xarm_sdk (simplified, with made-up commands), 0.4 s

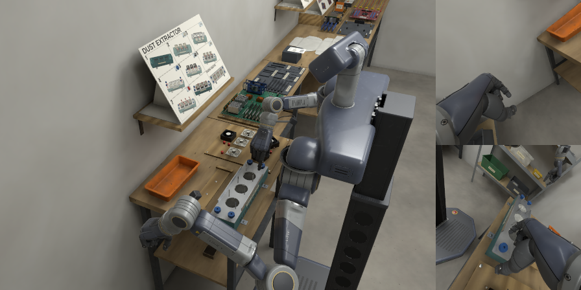R 306 -131 86, -1 0 -100, -1 100 0, 57, tips 14 -3 124, 15 94 126, 7 44 74, -10 41 65, -22 40 57. L 418 465 153, -1 0 -100, -100 1 1, 11, tips 15 -29 125, 15 -65 126, 7 -44 74, -10 -40 66, -21 -39 60. Base. Camera -69 1030 1064, 36 -72 -59, -90 -45 -1
right.set_servo_cartesian([305.8, -130.7, 86.3, 180.0, -0.5, -179.4])
right.set_gripper_position(502)
right.move_thumb(14.2, -2.7, 124.4)
right.move_index(15.0, 94.1, 125.6)
right.move_middle(6.5, 43.9, 74.4)
right.move_ring(-9.9, 40.9, 65.0)
right.move_little(-22.0, 39.9, 57.4)
left.set_servo_cartesian([418.3, 464.9, 153.0, 179.6, 0.2, -90.5])
left.set_gripper_position(95)
left.move_thumb(15.5, -28.8, 124.6)
left.move_index(15.3, -65.3, 125.9)
left.move_middle(6.6, -43.6, 73.8)
left.move_ring(-10.0, -40.0, 66.1)
left.move_little(-21.4, -38.9, 59.5)
base.move(0.0, 0.0, 0.0)

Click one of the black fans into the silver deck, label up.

right.set_servo_cartesian([335.5, -193.0, 89.9, 180.1, -0.2, -187.7])
right.set_gripper_position(485)
right.move_thumb(14.7, -0.8, 124.0)
right.move_index(14.5, 93.9, 125.4)
right.move_middle(6.1, 43.9, 74.1)
right.move_ring(-9.9, 39.9, 66.1)
right.move_little(-21.4, 38.8, 59.3)
left.set_servo_cartesian([418.4, 464.7, 153.1, 179.6, 0.2, -90.5])
left.set_gripper_position(90)
left.move_thumb(16.0, -28.9, 124.4)
left.move_index(15.2, -65.2, 125.8)
left.move_middle(6.5, -43.8, 74.0)
left.move_ring(-10.1, -39.9, 66.1)
left.move_little(-20.7, -39.1, 59.6)
base.move(0.0, -0.1, 0.0)
